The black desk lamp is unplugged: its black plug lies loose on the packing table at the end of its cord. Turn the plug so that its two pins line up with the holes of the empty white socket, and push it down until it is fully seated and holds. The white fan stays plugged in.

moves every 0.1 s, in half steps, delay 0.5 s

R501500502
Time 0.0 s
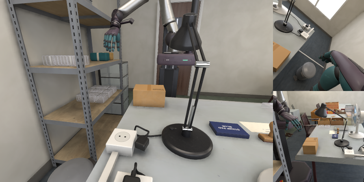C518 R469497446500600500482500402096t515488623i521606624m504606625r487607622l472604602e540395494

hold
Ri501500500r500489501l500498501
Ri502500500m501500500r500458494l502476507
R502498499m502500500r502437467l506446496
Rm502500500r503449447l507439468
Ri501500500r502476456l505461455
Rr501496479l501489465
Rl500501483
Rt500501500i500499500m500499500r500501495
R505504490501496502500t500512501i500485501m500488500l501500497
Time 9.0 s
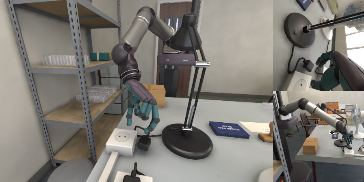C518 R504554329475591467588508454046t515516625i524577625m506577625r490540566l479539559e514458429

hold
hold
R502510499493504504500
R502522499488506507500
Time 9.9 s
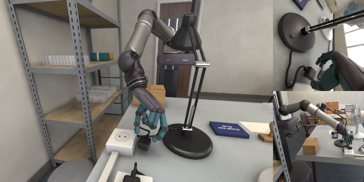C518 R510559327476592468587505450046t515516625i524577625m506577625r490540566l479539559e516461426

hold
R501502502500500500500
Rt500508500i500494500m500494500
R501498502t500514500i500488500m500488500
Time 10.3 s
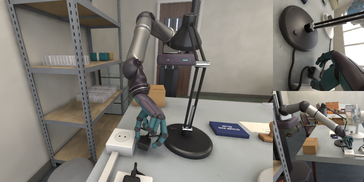C518 R510564327472589464585506448047t515516625i524577625m506577625r490540566l479539559e514463427

Rt500503500i500488500m500488500
Rt501502499i500500499m500500499
Rt501515496i499499498m500496497r500501499l500500499
Rt502529492i499495498m500493496r500500497l501500497
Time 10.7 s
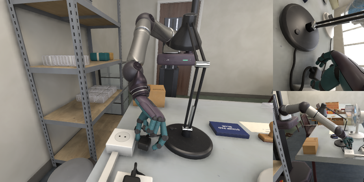C518 R510566327472589464585505448046t515516625i524577625m506577625r490540566l479539559e513465427

Rt502531490i498487497m499487495
Rt502527491i498485496m499485495r500500497
Rt502527491i498483495m499483494r500500497l500500498
Rl500500498
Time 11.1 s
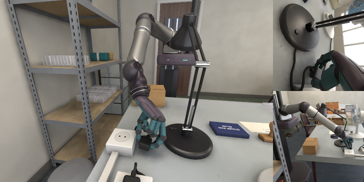C518 R510566327472589464585505448035t515520625i524569625m506570625r490540566l479539559e513465427

Rt502528491i499484496r500500497l500500498
Rr500500497l501501498
hold
R501490502t502529490r499501498l500501498
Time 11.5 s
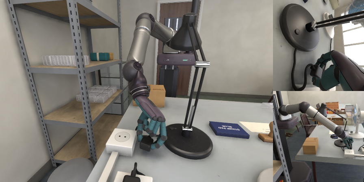C518 R510566327472589464585505448030t515525624i523570625m506572625r491540562l479539557e513465427

R499474503500498500500
R492452505500494500500
R480432510500490500500r500501499l500501499
R457428517499484498500
R430442527499476498500
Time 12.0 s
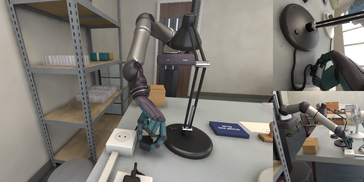C518 R510566327472589464585505448030t515524624i524569625m506571625r491540559l479540553e513465427

R412464533499472498500m500486495r500501499l500501499
R412486533499472498500
R428500528500478500500
R450506522500484500500
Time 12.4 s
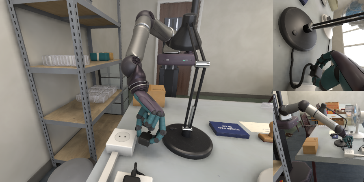C518 R509560327473589463586505450030t514524624i524569625m506571625r490541557l479541552e513461429

R469506515
hold
hold
hold
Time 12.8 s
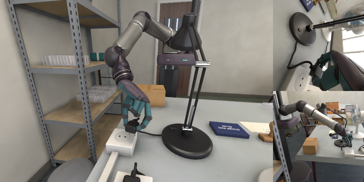C518 R497553331480589459592504462030t516525624i524570625m506570625r490542556l478542551e508463433

Rt499528490r499501500
R501498502500498500500
hold
hold
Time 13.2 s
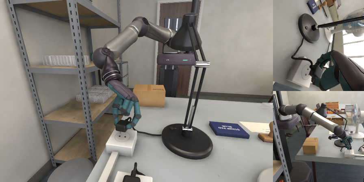C518 R491554334483589458595503468030t517525624i524570625m506570625r490542556l478542551e506468433

hold
R501500502503494501500
R501504502504490500500t498528490m500486496
R498506501506488499500
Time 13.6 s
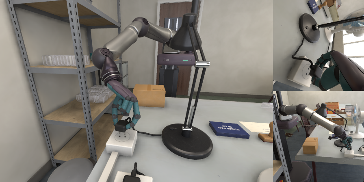C518 R490554334483589458595503469030t517525624i524570625m506570625r490543556l478542551e506468433

R498506501506490499500
R501506502506492499500
R501506502
R502508503
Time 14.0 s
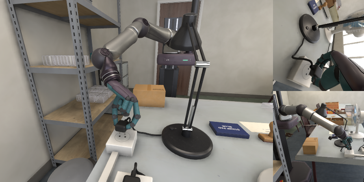C518 R491555334484589458595503470030t517525624i524570625m506570625r489543556l478542551e507469433

R502510503
R502512503
R500512504
R500512504
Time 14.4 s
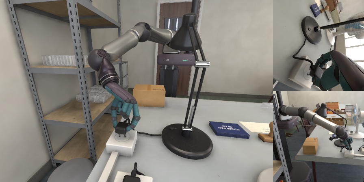C518 R490556333487591460597503475030t515525624i524570625m506571625r489543556l478542551e509475430

R501514506
R501516506
R501518506
hold
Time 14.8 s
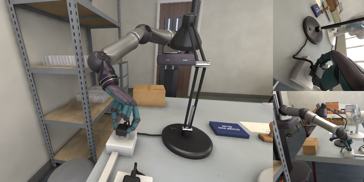C518 R490558333487591461597503476030t515525624i524570625m506571625r489543556l478542551e510477429

hold
hold
R501514506t501533487i498481493m499482493
R501520506t504546477i497473490m499475489
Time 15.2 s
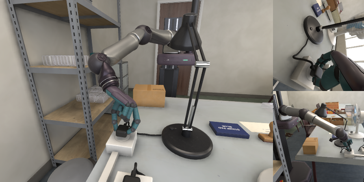C518 R491560334487591460597503476030t514525624i524570625m506571625r489543556l478542551e510478429

R503526508t505547475i497473489m499474488
R503530508t506549474i496471489m499473488
R501536509
R502540511t509550472i497473490
R503540508
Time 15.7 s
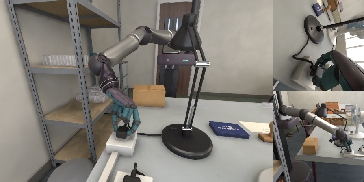C518 R491560334487591460597503476029t514525624i524569625m506571625r489543556l478542551e510479429

R503544508
hold
hold
hold
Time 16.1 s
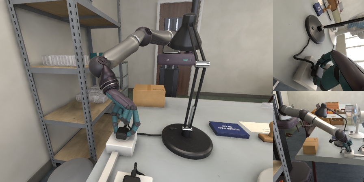C518 R490562334487591460597503476029t512526624i521569625m504570625r489543556l478542551e510481429

hold
R504534510505498504500
R503522508
R503512505
